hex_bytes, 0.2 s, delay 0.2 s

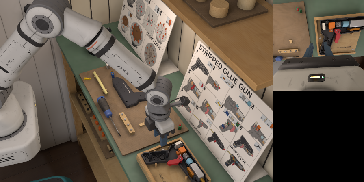R 80 943 752, 6 100 3, 44 0 -90, 36. Base. Camera 1035, 0 69 72, 100 0 0

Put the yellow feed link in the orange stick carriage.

7E253A7F983589D67EABA800800800
